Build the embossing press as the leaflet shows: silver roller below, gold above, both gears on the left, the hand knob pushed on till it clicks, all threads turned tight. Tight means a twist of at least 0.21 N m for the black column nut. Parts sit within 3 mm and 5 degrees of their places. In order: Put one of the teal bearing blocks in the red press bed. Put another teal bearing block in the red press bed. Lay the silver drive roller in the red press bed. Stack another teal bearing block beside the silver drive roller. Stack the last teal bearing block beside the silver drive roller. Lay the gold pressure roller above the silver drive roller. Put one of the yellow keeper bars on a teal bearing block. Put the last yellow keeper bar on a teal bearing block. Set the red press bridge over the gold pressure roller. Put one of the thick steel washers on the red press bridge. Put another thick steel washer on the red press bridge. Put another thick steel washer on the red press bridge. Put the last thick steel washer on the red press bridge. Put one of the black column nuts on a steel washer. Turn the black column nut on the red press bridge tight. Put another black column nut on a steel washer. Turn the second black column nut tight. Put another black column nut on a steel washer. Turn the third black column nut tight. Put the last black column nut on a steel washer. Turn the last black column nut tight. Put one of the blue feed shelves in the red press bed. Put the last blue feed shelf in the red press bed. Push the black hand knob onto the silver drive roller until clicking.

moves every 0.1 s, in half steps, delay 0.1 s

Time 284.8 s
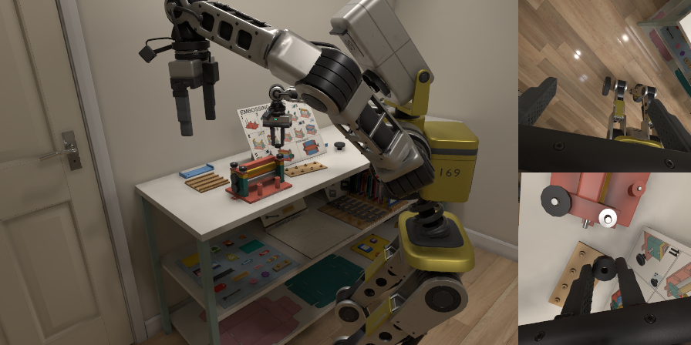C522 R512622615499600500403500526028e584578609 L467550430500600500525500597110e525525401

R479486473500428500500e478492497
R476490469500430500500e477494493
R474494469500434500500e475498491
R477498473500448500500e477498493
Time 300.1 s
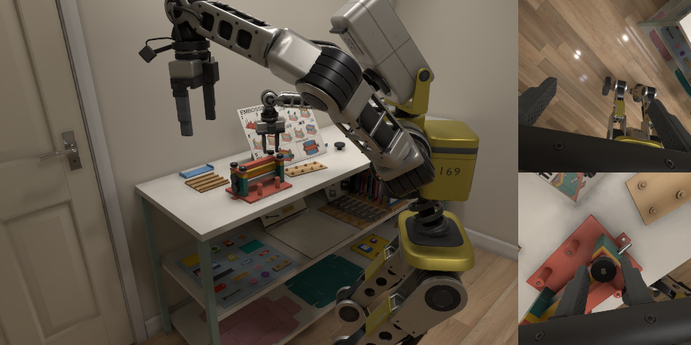C522 R505626605500600500598500520038e577580607 L467550430500600500525500597110e525525401

R500500500500428500500
R500502500500400500500
R500502500500386500500
R500498500500388500500
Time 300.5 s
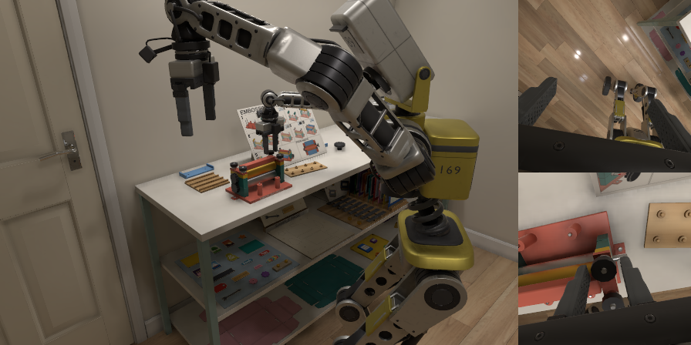C522 R505626605500600500569500573038e577580607 L467550430500600500525500597110e525524400

R500498500500416500500
R500500500500446500500
R500500500500458500500
R500500500500460500500
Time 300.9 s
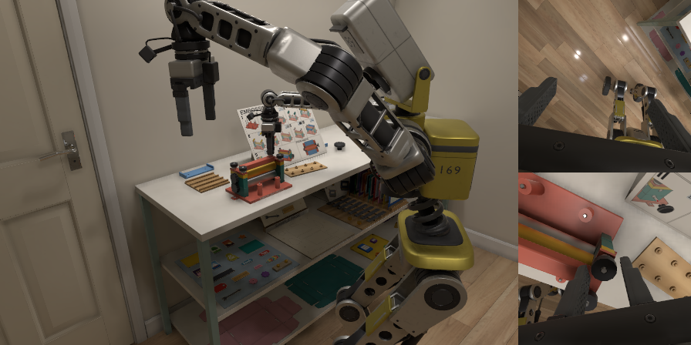C522 R505626605500600500517500598038e577580607 L467550430500600500525500597110e525524400

R500500500500462500500
R500500500500462500500
R500500500500462500500
R500500500500462500500
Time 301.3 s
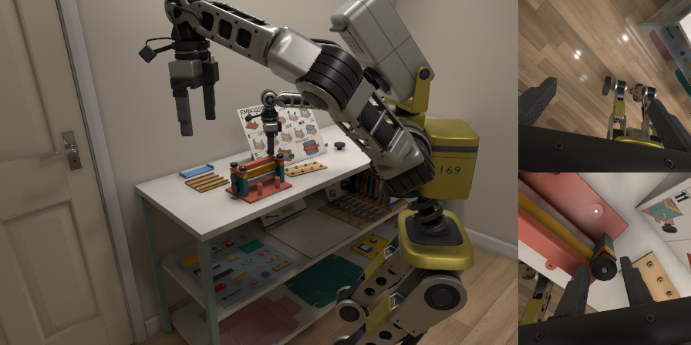C522 R505626605500600500487500599038e577580607 L467550430500600500525500597110e525524400

R500500500500462500500
R500500500500462500500
R500500500500462500500e502490502
R500500500500456500500
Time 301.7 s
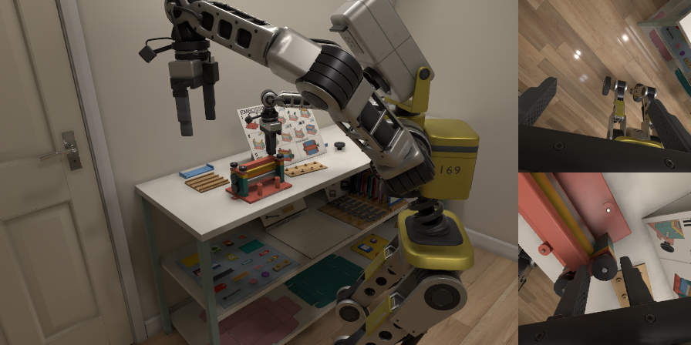C522 R505626605500600500462500593038e577580607 L467550430500600500525500597110e525524400

R500498502500428500500
R500500500500404500500
R500502500500420500500
R500500500500446500500
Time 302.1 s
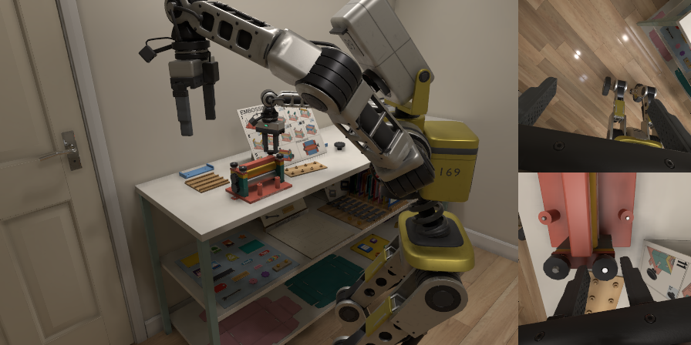C522 R505626605500600500416500555038e577579607 L467550430500600500525500597110e525525401

R500500500500458500500
R500500500500462500500
R500500500500462500500
R500500500500456500500
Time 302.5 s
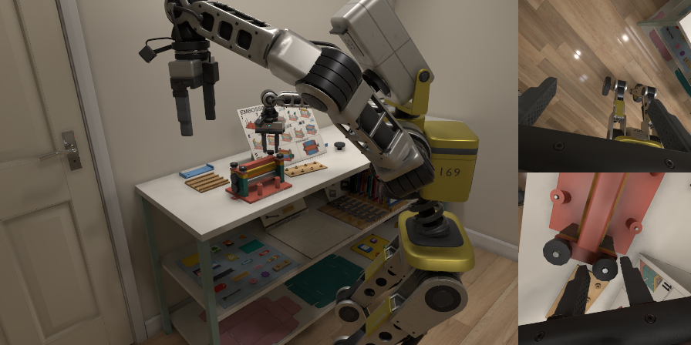C522 R505626605500600500403500525038e577579607 L467550430500600500525500597110e525525401

R500500500500428500500
R500500500500400500500
R500500500500386500500
R500500500500382500500
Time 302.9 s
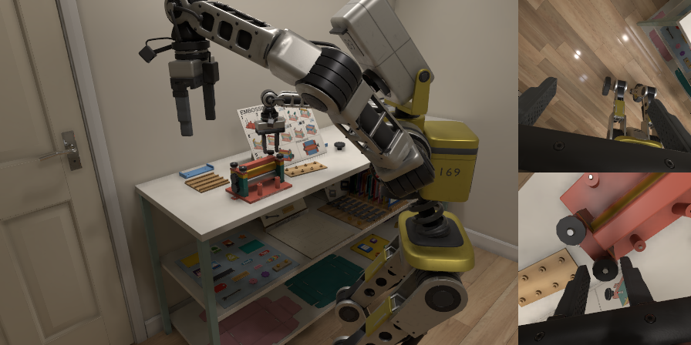C522 R505626605500600500403500475038e577579607 L467550430500600500525500597110e525525401

R500500500500382500500
R500500500500394500479
R500500500500450500500
R500500502500508500500e502494500
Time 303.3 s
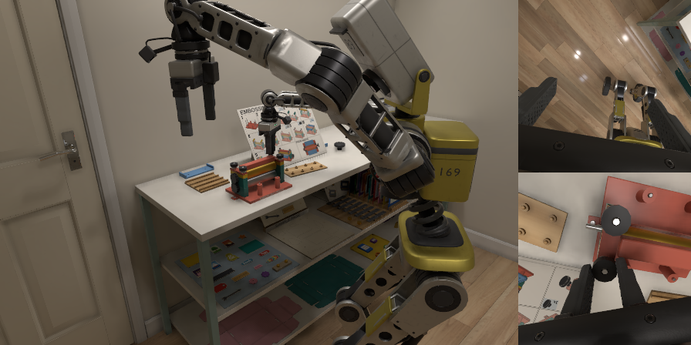C522 R505626605500600500460500408028e577579607 L467550430500600500525500597110e525525401

R500500502500534500500e502494500
R500500502500540500500
R500500502500540500500
R500500502500540500500
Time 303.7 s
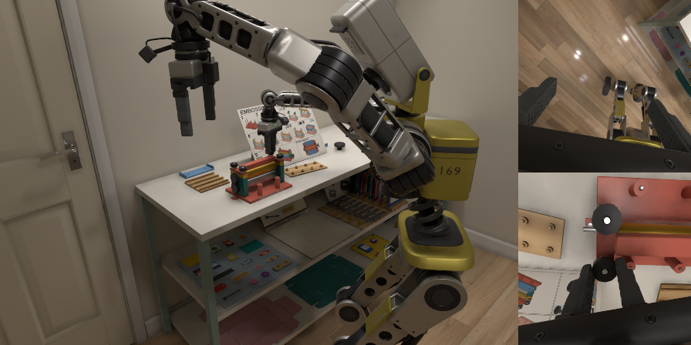C522 R505626605500600500439499420027e577579607 L467550430500600500525500597110e525525400

R500500502500540500500
R500500502500540500500
R500500502500540500500
R500500502500540500500
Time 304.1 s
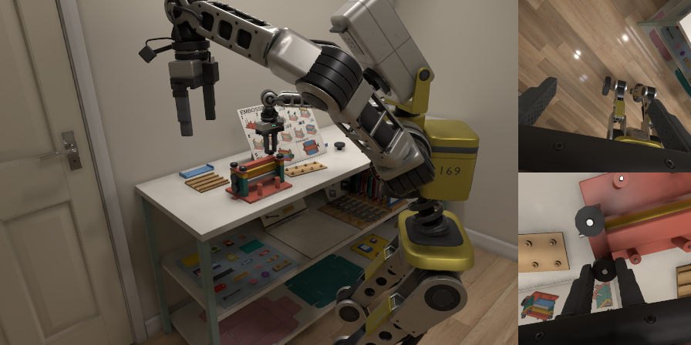C522 R505626605500600500421500439027e577579607 L467550430500600500525500597110e525525400

R502500502500540500500
R502500502500546500500
R502500502500574500500
R502500502500602500500
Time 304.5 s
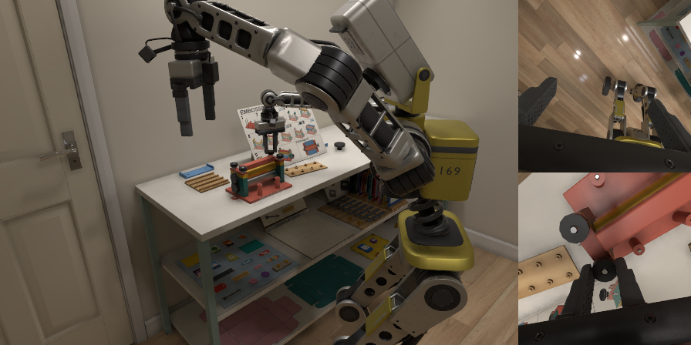C522 R505626605500600500404500473027e577579607 L467550430500600500525500597110e525525400

R502500502500616500500e500494502
R502500502500618500500
R502500502500618500500
R502500502500620500500
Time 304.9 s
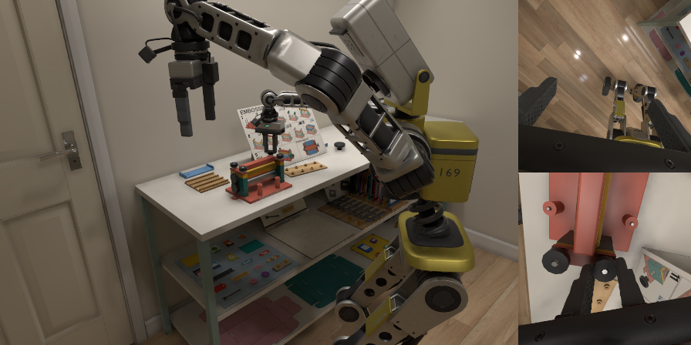C522 R505626605500600500417500555027e577579607 L467550430500600500525500597110e525525401

R502500502500620500500
R502500502500620500500
R502500502500618500500
R502500500500612500500
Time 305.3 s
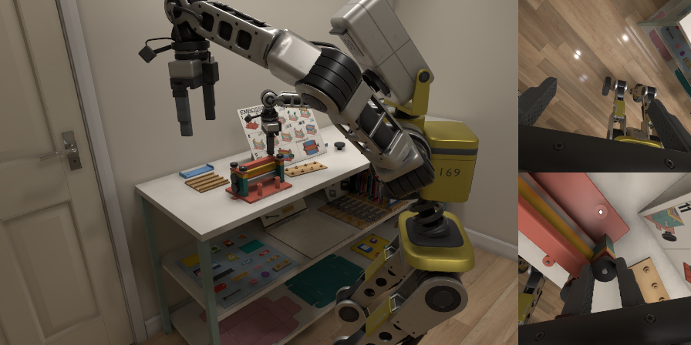C522 R505626605499600500492500600027e577579607 L467550430500600500525500597110e525525401

R502500500498586500500
R502500500498556498500
R502500500500542498500
R502500500500540500500
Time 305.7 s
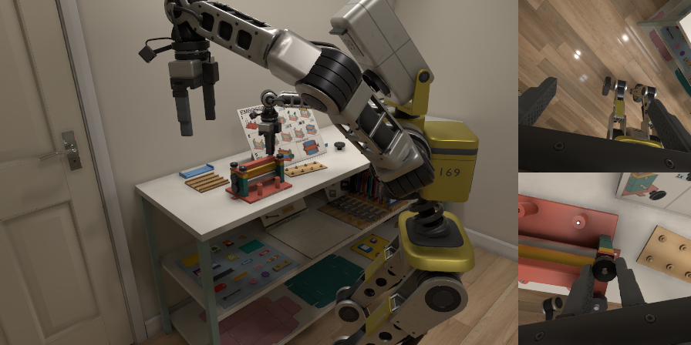C522 R505626605500600500548500588027e577580607 L467550430500600500525500597110e525525401

R502500500500540500500
R502500500500544500500e504496500
R502500500500572500500
R502500500500600500500
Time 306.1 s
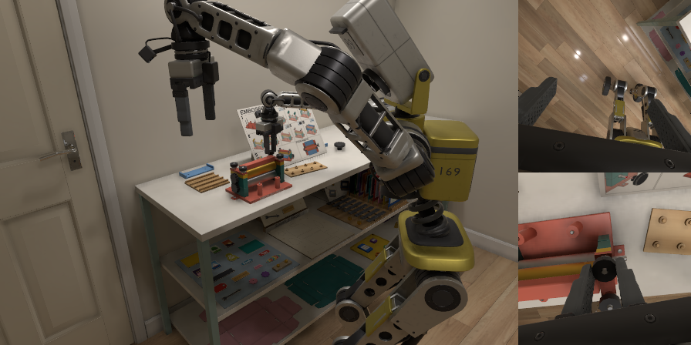C522 R505626605499600500575500566027e577580607 L467550430500600500525500597110e525525401

R502500500498614500500
R502500500498618500500
R502500500500618500500e502498500
R502500500500612500500
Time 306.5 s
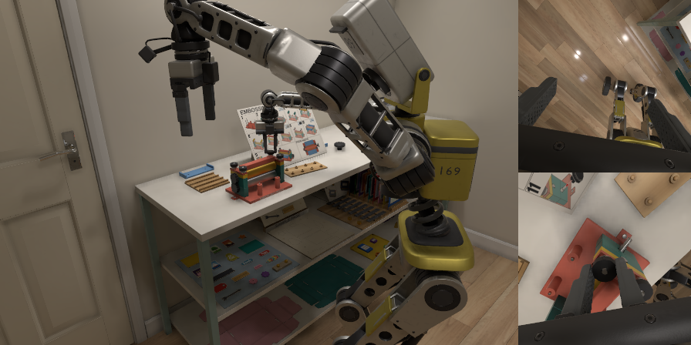C522 R505626605500600500600500497027e577580607 L467550430500600500525500597110e525525400

R502500500500584500500
R500500500500554500500
R500500500500542500500
R500500500500540500500
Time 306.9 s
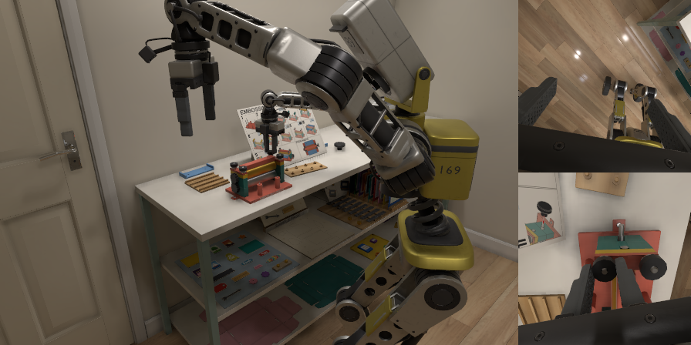C522 R505626605500600500575500434027e577580607 L467550430500600500525500597110e525524400

R502500500500538500500
R502500500500534500500
R500500500500522500500
hold
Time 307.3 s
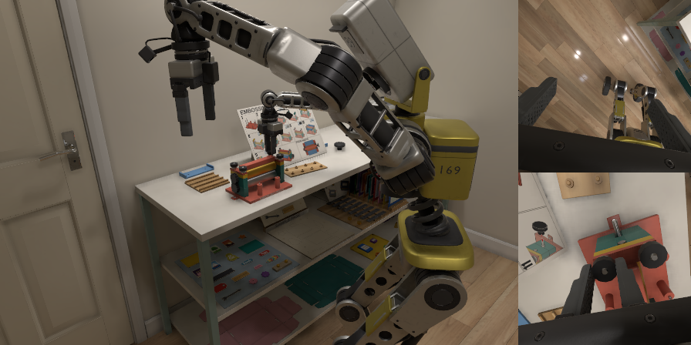C522 R505626605500600500555500416027e577580607 L467550430500600500525500597110e525524400

hold
R500500500500450500511
R500500500500400500500
R500500500500384500500e500490502
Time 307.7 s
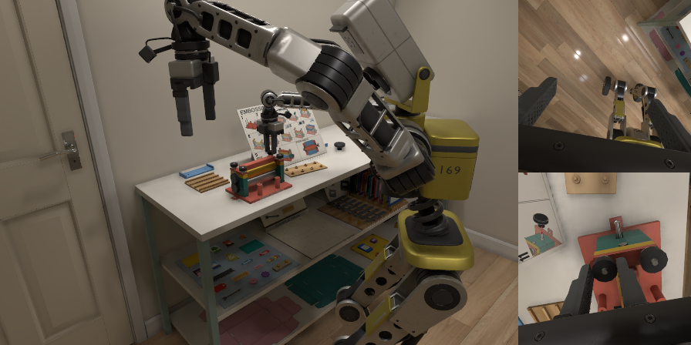C522 R505626605500600500566500425029e577580607 L467550430500600500525500597110e525524400

R500500500500382500500
R500498502500382500500
R500498500500384500500
R500500500500384500500
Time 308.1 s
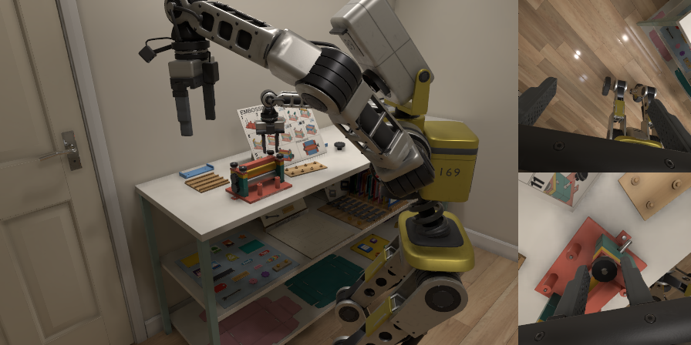C522 R505626605500600500599500515038e577579607 L467550430500600500525500597110e525525401

R500500500500382500500
R500500500500382500500
R500500500500382502500
R500502500500382502500
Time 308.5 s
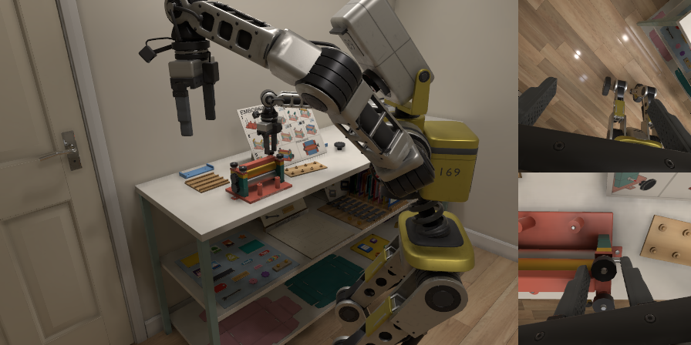C522 R505626605500600500560500580038e576580607 L467550430500600500525500597110e525525401

R502502500500382500500
R500500500502382500500
R500498500500384500500e502494500
R500500500500384500500
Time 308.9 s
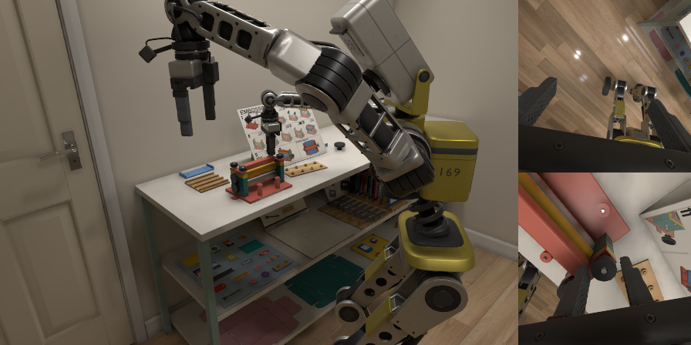C522 R505626605500600500464500593038e577580607 L467550430500600500525500597110e525525401

R500500500500382500500
R500500500500382500500
R500500500500382500500
R500500500500384500500
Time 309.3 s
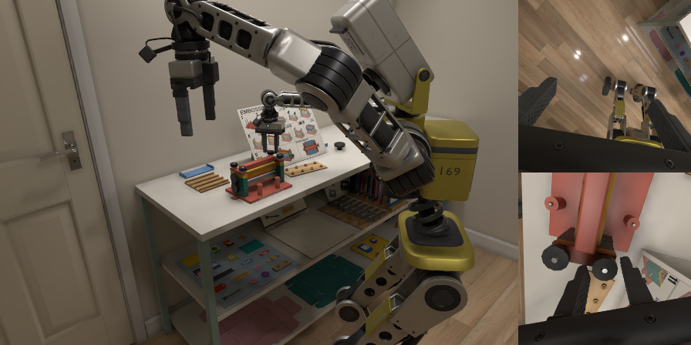C522 R505626605500600500405500530038e577579607 L467550430500600500525500597110e525525400

R500500500500384500500
R500500500500382500500e500490502
R500500500500382500500
R500498500500382500500
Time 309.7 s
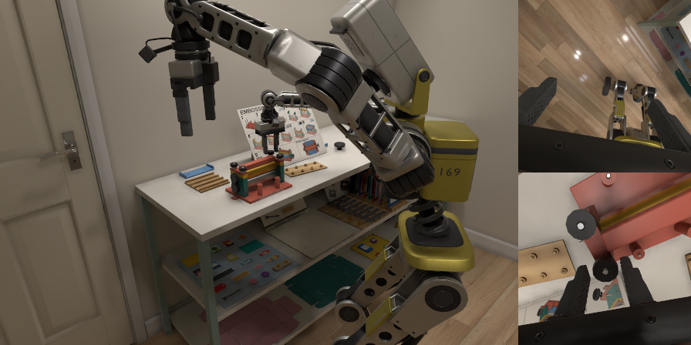C522 R505626605500600500417500444038e577579607 L467550430500600500525500597110e525525401

R500500500500398500479
R500500500500482500500
R500502502500572500500
R500502502500612500500
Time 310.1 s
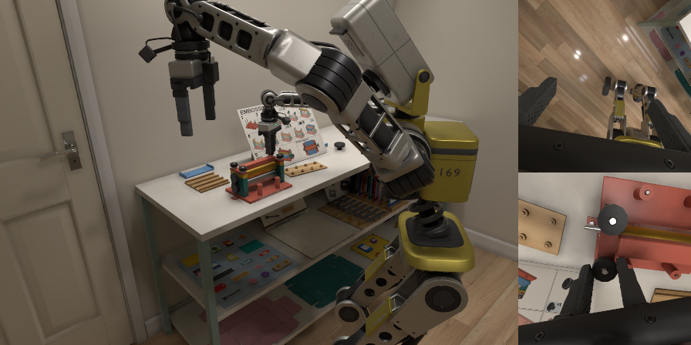C522 R505626605500600500451500413029e577578607 L467550430500600500525500597110e525525401

R500502502500618500500
R500502502500618500500
R502502502500620500500
R502502502500620500500
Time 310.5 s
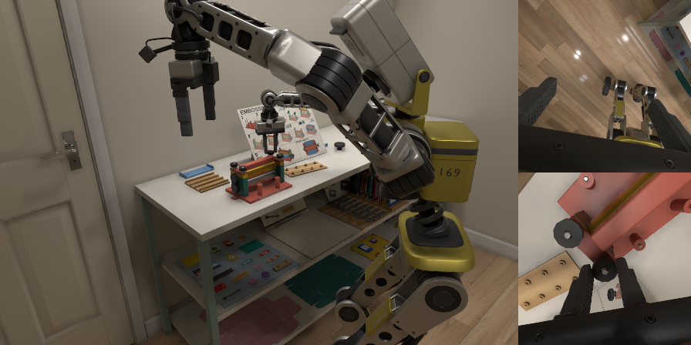C522 R505626605500600500400500492029e577579607 L467550430500600500525500597110e525525401

R502502502500618500500e502498500
R502502502500618500500
R502502502500618500500
R502502502500618500500
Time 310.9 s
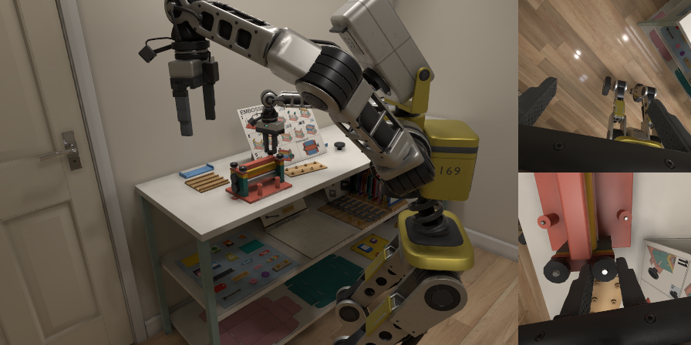C522 R505626605499600500431500573029e577579607 L467550430500600500525500597110e525525400

R502502502500620500500
R502502502498620500500
R502502500498618500500e502494502
R502502500498618500500
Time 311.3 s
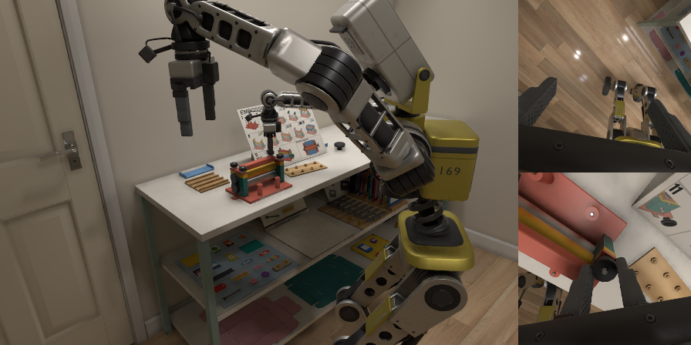C522 R505626605499600500514500599029e577580607 L467550430500600500525500597110e525525400

R502502500498618500500
R502502500498618500500
R502502500498618500500
R502502500498618500500
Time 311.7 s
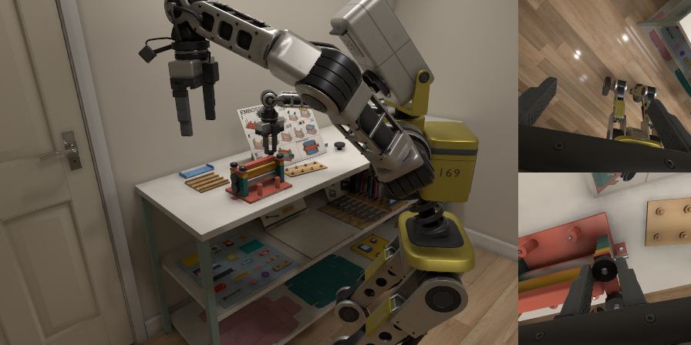C522 R505626605500600501586500550029e577579607 L467550430500600500525500597110e525526401

R502502500498618500500
R502502500498616500500
R502502500500616500500
R502502500500618500500
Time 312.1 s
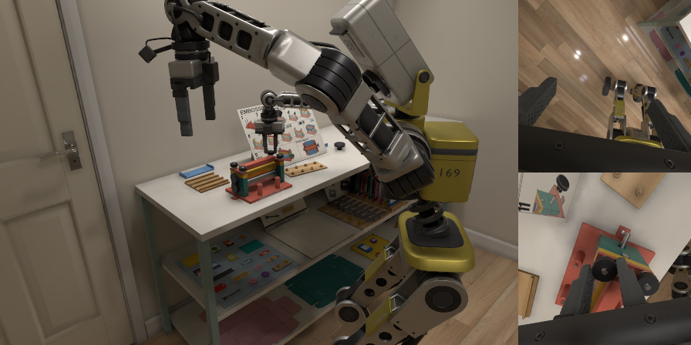C522 R505626605500600500594500465029e576580607 L467550430500600500525500597110e525525401

R500502500500610500500e502496500
R500502500500568500500
R500502500500524500500
hold
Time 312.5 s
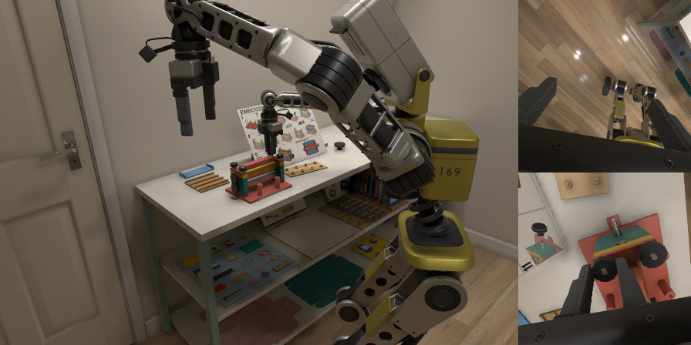C522 R505626605500600500554500416029e577580607 L467550430500600500525500597110e525525401

hold
R500502500500454500510
R500502500500410500509
R500500500500394500500
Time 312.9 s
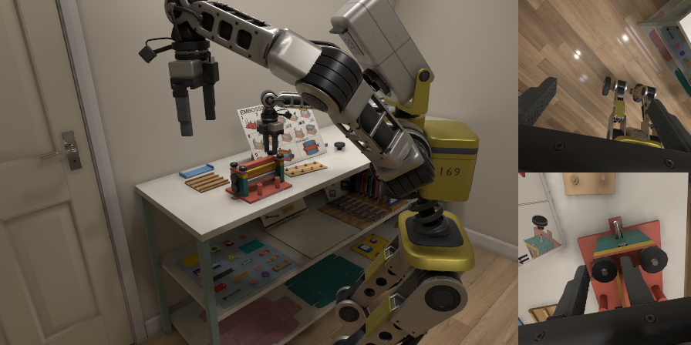C522 R505627605500600500571500430039e577580607 L467550430500600500525500597110e525525401

R500498500500394502500
R500498500500394502500
R500498500500394500500
R500500500502396500500
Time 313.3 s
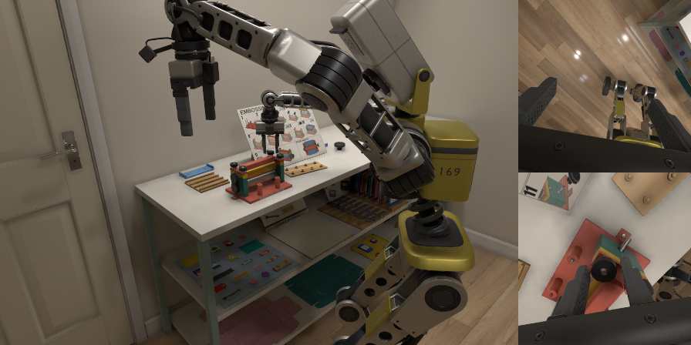C522 R505626605500600500600500493038e577580607 L467550430500600500525500597110e525525401

R498500500502396500500
R500500500500394500500
R500500500500394500500e502494500
R500500500500396500500
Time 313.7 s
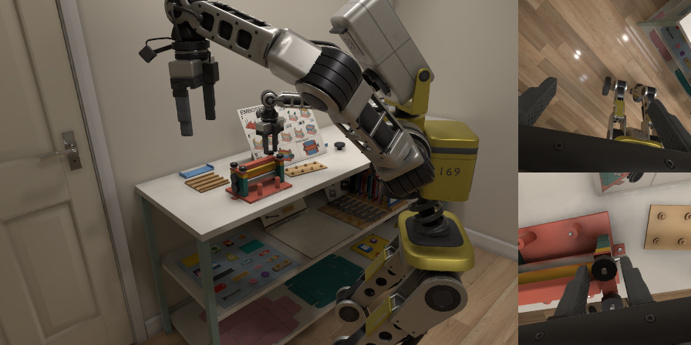C522 R505626605500600500567500574038e577580607 L467550430500600500525500597110e525525401

R500500500500396500500
R500502500500394500500
R500500500500394500500
R500500500500394500500
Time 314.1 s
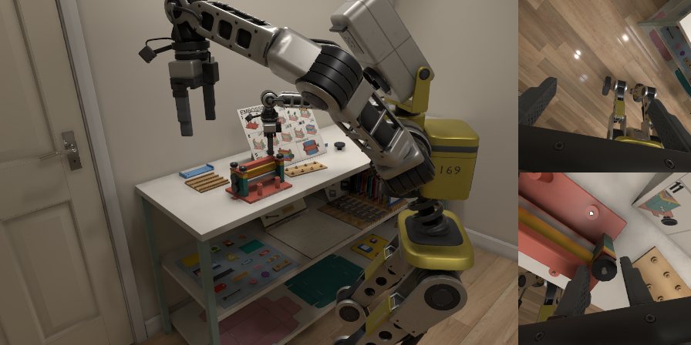C522 R505626605500600500493500600038e577579607 L467550430500600500525500597110e525524400

R500500500500394500500
R500500500500396500500
R500500500500410500479
R500500500500480500500
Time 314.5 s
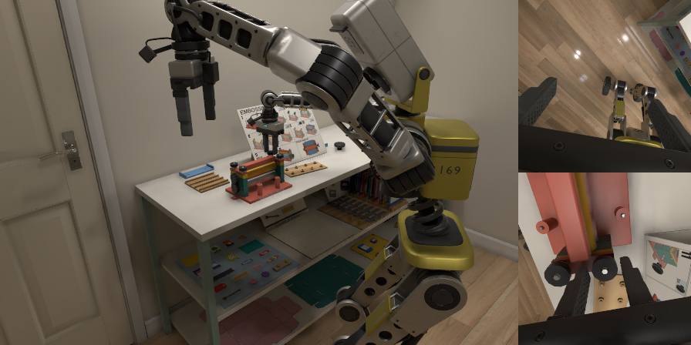C522 R505626605500600500425500566038e577580607 L467550430500600500525500597110e525524400

R500500500500558500500e502492502
R500500500500592500500
R500498502500598500500
R498498500500598502500
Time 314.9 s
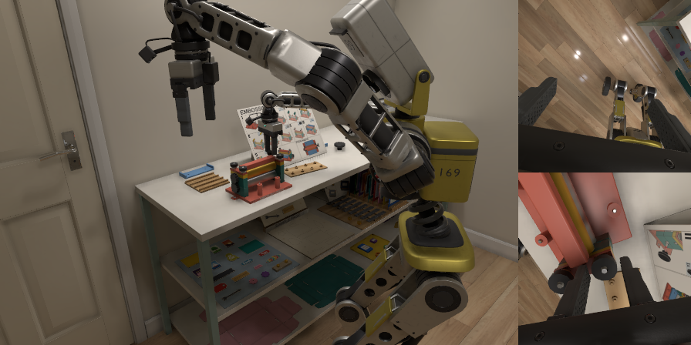C522 R505626605501600500456500590038e577579607 L467550430500600500525500597110e525525401

R498500500500600502500
R498500500500600500500
R498500502500596500500
R498500502500580500500
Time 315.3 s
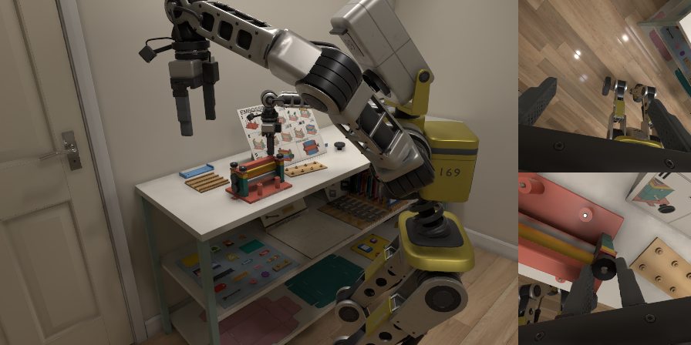C522 R505626605500600500521500598027e577579607 L467550430500600500525500597110e525525401

R500500502500564500500
R500500502500556500500
R500500502500554500500
R500500502502554500500
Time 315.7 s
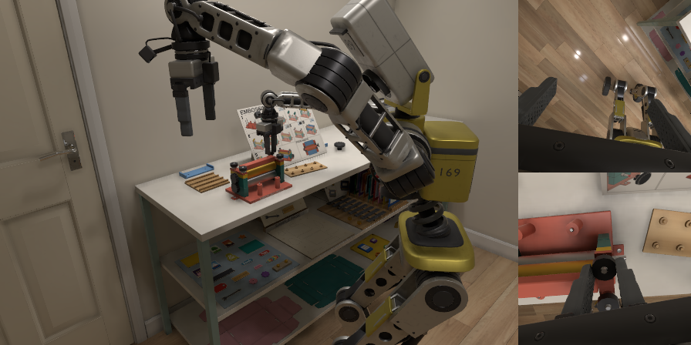C522 R505626605500600499571500570027e577580607 L467550430500600500525500597110e525525401

R500500502502554500500
R500500504500556500500
R500500504500556500500
R500500504500554500500
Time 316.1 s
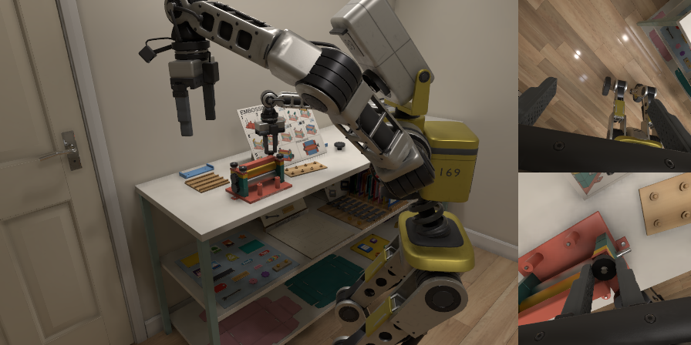C522 R505626605500600499594500535027e577580607 L467550430500600500525500597110e525525401

R500500504500554500500e502496500
R501500504500556500500
R501500504502556500500
R501500504502554500500
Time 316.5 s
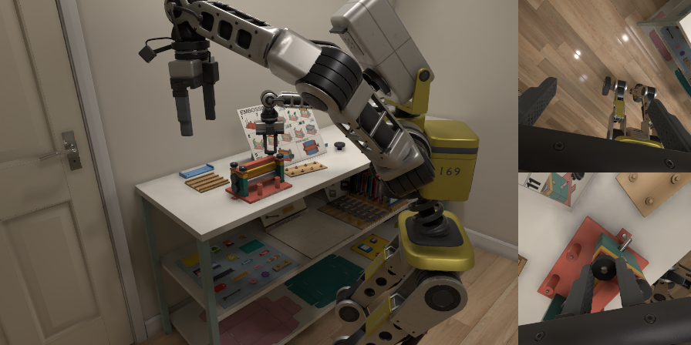C522 R505626605500600499600500494027e577580607 L467550430500600500525500597110e525525401

R501500504500554500500
R501500504500556500500
R502500502500554500500
R502500502500542498500
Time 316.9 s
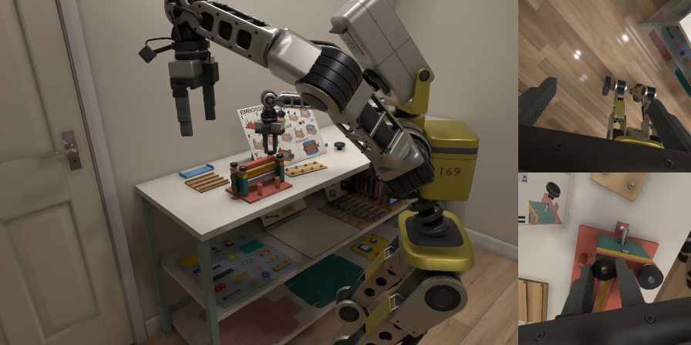C522 R505626605499600500589500455027e577580607 L467550430500600500525500597110e525525401

R502500502500528498500
R500500500500492500500
hold
hold
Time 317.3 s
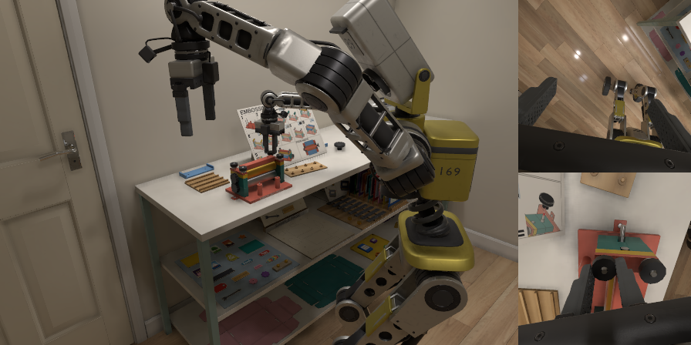C522 R505626605500600500585500447027e577580607 L467550430500600500525500597110e525525401

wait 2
R500500500500502500500
R500500500500508500500
R500500500500512500500
R500500500500514500500
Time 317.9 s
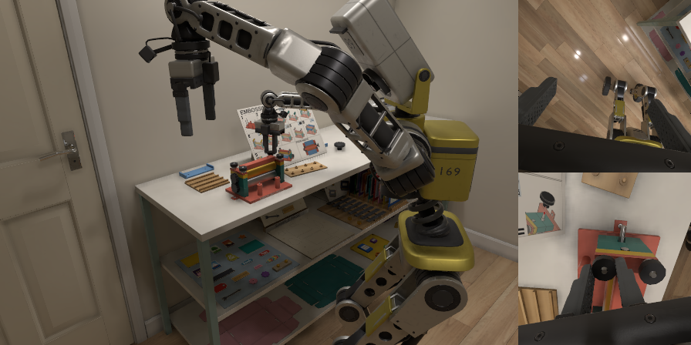C522 R505626605499600500585500447027e577580607 L467550430500600500525500597110e525525401

hold
hold
R500500500500510500500
R500500500500516500500
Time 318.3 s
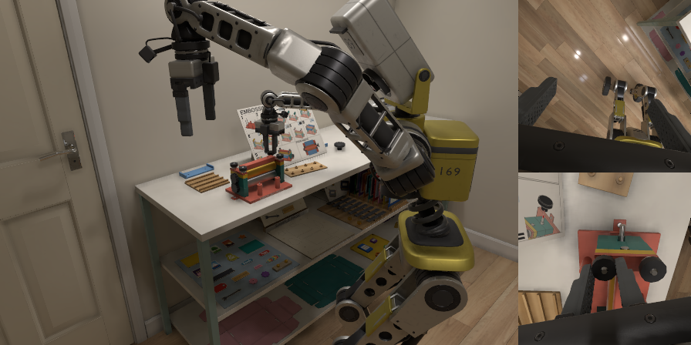C522 R505626605499600500582500442027e577580607 L467550430500600500525500597110e525525401

R500500500500518500500
R500500500500516500500
R500500500500512500500
hold
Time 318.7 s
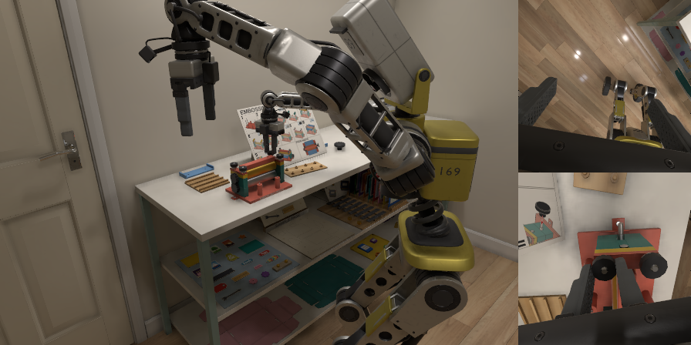C522 R505626605499600500576500435027e577581607 L467550430500600500525500597110e525525401

hold
R500500500500504500512
hold
hold
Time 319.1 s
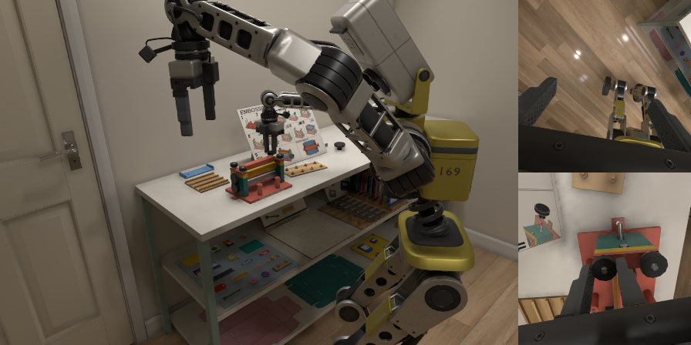C522 R505626605499600500574500433039e577581607 L467550430500600500525500597110e525525401

hold
R500496500
R500482500
R500466500500500500487
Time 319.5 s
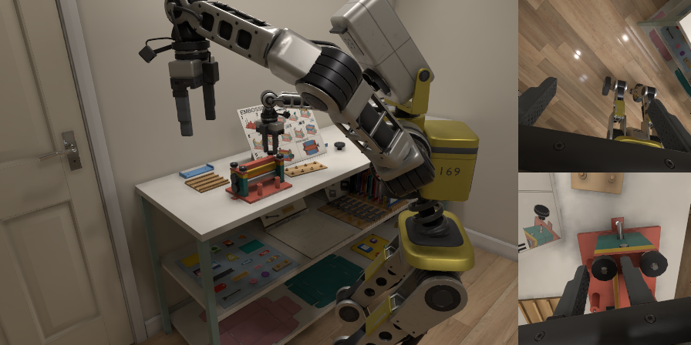C522 R505626605500600500573500432039e577581607 L467550430500600500525500597110e525525401

R500464500
R500470500
R500482500
hold
